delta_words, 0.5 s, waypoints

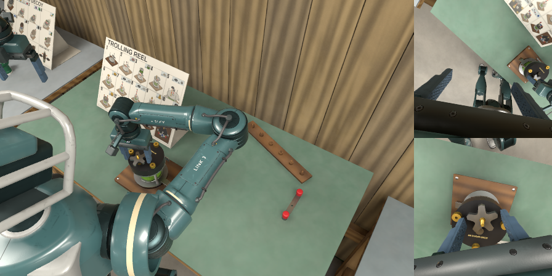R -248 831 624, 0 100 0, -98 0 20, 64. L -536 575 723, 0 100 -1, 99 0 -11, 110. Base. Camera 990, -2 77 64, 100 3 0

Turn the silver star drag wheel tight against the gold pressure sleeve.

R right 0 ccw 29 L right 0 B500500500
